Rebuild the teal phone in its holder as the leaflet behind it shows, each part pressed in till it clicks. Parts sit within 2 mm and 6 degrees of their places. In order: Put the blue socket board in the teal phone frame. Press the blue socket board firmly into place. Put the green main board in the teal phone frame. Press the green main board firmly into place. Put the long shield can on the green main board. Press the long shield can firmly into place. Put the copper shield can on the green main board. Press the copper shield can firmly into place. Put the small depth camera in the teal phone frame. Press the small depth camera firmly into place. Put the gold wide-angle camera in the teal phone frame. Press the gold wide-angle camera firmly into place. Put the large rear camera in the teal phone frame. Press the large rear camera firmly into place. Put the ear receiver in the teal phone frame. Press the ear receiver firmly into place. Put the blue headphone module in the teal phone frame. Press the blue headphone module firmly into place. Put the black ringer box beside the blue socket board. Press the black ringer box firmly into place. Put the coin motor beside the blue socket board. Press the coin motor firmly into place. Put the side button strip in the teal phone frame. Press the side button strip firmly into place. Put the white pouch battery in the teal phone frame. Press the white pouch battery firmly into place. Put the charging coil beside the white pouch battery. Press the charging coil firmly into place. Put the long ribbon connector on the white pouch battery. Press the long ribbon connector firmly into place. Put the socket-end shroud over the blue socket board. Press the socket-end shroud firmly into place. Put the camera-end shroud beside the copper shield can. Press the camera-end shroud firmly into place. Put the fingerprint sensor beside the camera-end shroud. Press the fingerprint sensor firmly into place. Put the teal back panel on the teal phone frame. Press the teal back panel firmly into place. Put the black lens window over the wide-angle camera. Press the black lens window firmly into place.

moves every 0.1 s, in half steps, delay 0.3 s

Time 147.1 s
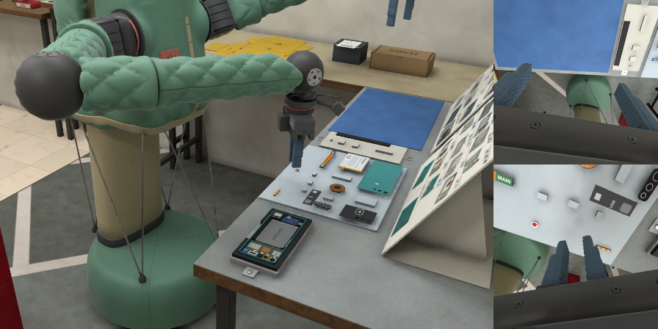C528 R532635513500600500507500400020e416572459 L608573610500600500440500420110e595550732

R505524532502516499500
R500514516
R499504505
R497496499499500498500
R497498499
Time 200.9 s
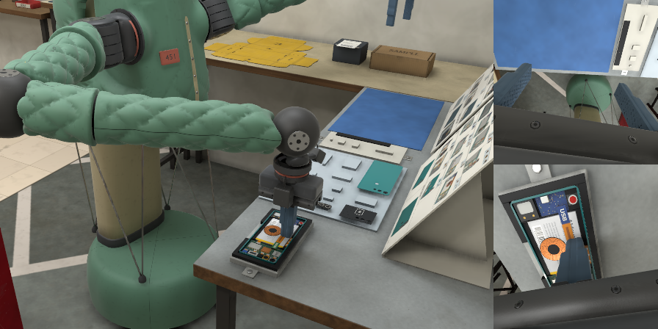C528 R523645454500600500589500455000e396581457 L608573610500600500440500420110e595550731

R500484507e512494500
R510462533e522482501
R524442565e536474502
R536450593
R544468606500498500500
R548488613
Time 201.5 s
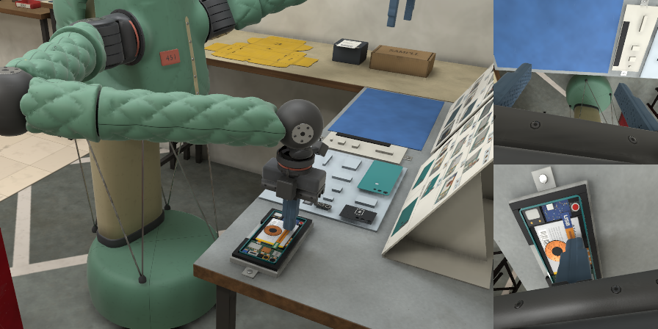C528 R525640458500600500589500455000e398579457 L608573609500600500440500420110e595550731

R546502610e576492507
R539512593
R528518576
R520524553
R512524532
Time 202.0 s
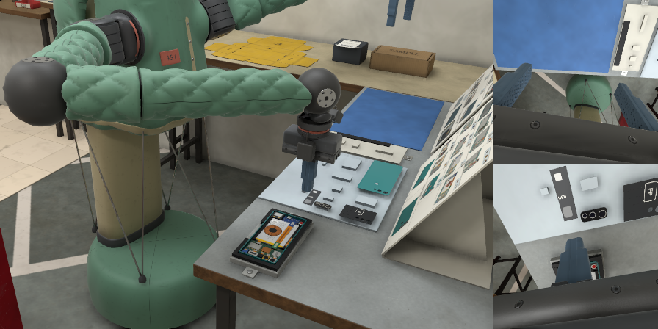C528 R537636486500600500590500455000e411575458 L608573610500600500440500420110e595550731

R504516514
hold
R497498499
hold
hold
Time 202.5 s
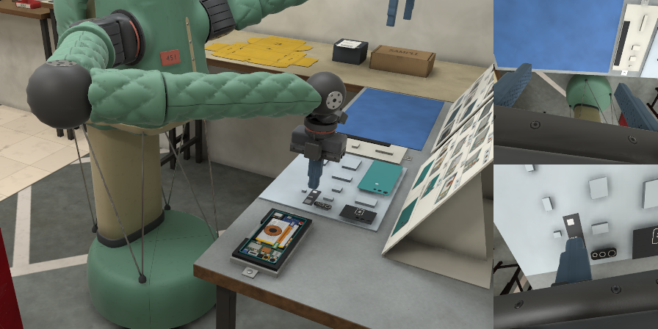C528 R541641496500600500589500455000e420576459 L608573610500600500440500420110e595550731

hold
R497498499
R496500498
hold
R497498499
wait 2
R497510499
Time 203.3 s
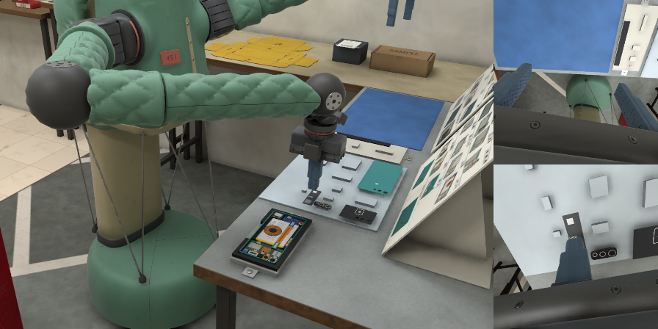C528 R541642496500600500590500455000e420576459 L608573610500600500440500420110e595550732

R497522499
R497526499
R498520501
R498518501
R498512501
R496508498
R495508496
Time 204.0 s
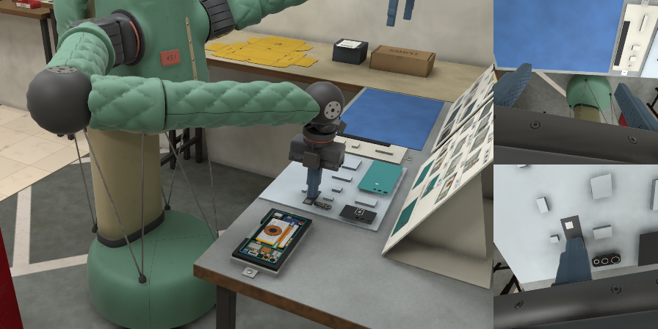C528 R541647495500600500589500455000e420579459 L608573610500600500440500420110e595550732

R490508492
R487508487
R485508483
R484508481500502500500
R484508481
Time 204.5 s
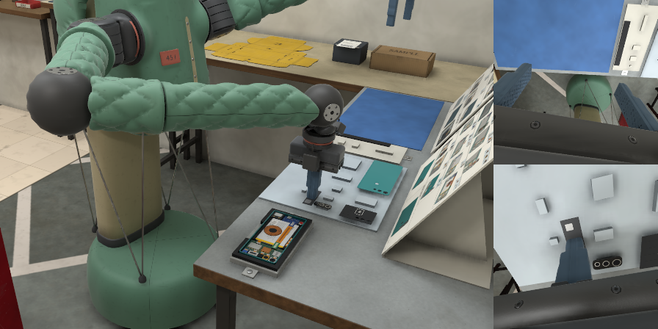C528 R541648495500600500590500455000e420579459 L608573610500600500440500420110e595550732

R483508482
R484508484498502501500e497502499
R482508485e497502499
R480508489e497506499
R478508494e495508499
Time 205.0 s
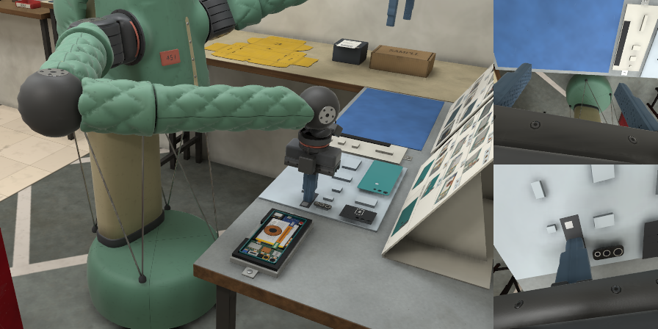C528 R538648492501600501589500455000e416580458 L608573610500600500440500420110e595550731

R478508499e497508499
R476508503e496504500
R475508505e496504500
R475508505e497510499
R476508507
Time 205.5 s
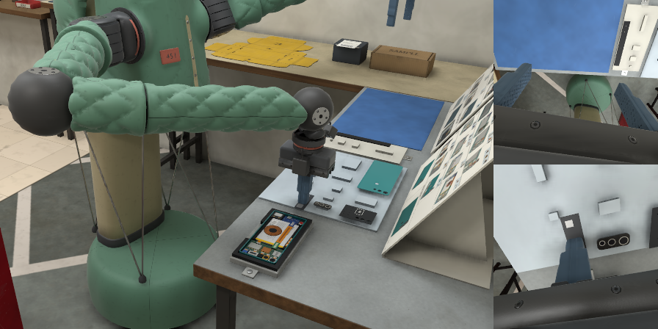C528 R535648490501600500589499454000e412579458 L608573610500600500440500420110e595550732

R476508507
R476508507
R478508506
R478508506
R478508506
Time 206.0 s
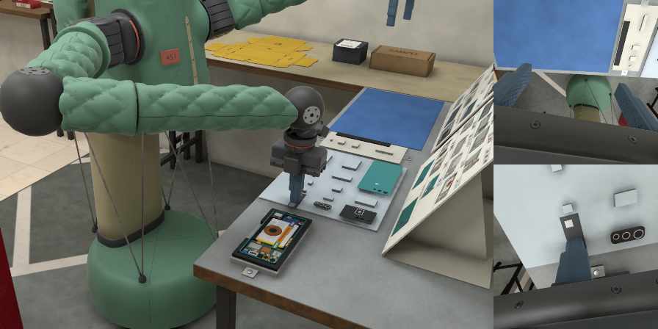C528 R530648491501600500589499454000e408579458 L608573610500600500440500420110e595550732

R482508506
R487508505
R490508503
hold
R492508502
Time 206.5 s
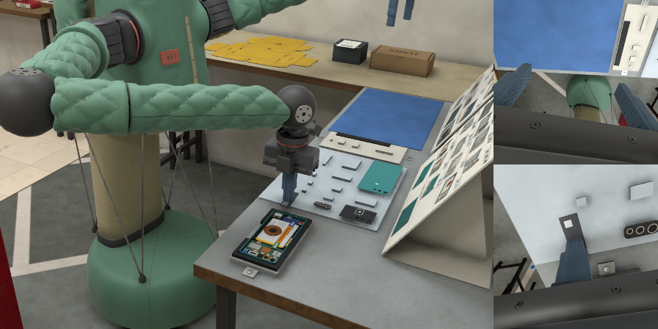C528 R527648492501600500589499454000e405580457 L608573610500600500440500420110e595550732

hold
R491506501501500502528
R488492491
R483476480
R483464468
R483466463
R489478477
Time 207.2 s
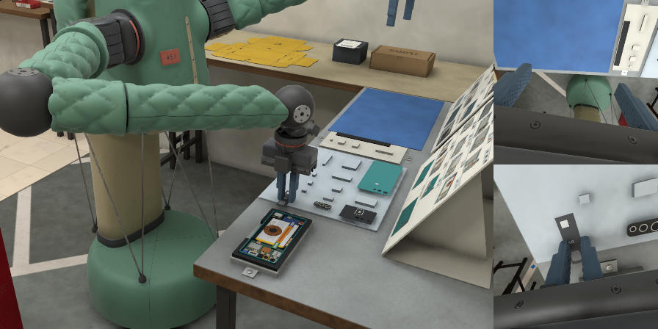C528 R525647491501600500589499454026e404580457 L608573610500600500440500420110e595550731

hold
hold
hold
hold
hold
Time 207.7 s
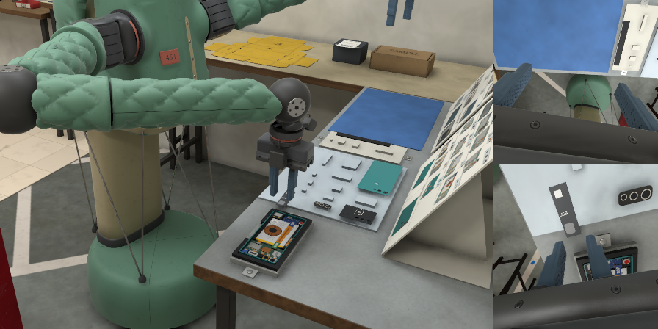C528 R523641485501600500589500454028e399578457 L608573610500600500440500420110e595550732

hold
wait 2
R497510502500494500503
R495520503500488500500e509506499
R495524503500490500500
R498520501
